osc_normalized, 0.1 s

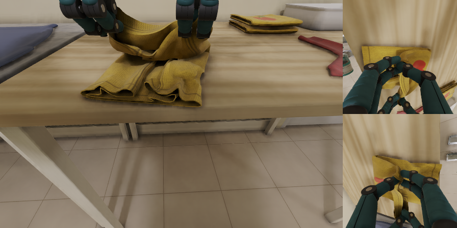R 412 -31 859, 37 -4 -93, -92 11 -38, 0, tips 0 -8 143, 12 8 145, -12 8 144. L 420 89 859, 37 -4 -93, 92 -10 37, 0, tips 0 1 140, 12 -6 145, -12 0 143. Base. Head 0 40. Camera 177 0 895, 77 0 -64, 0 -100 0

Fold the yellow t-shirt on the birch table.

[-0.024, 0.000, -0.023, -0.006, -0.020, 0.000, 1.00, 0.000, 0.000, 0.000, 0.000, 0.000, 0.000, 0.000, 0.000, 0.000, -0.020, 0.003, -0.023, 0.000, -0.020, 0.000, 1.00, 0.000, 0.000, 0.000, 0.000, 0.000, 0.000, 0.000, 0.000, 0.000, 0.000, 0.000, 0.000, 0.000, 0.000]
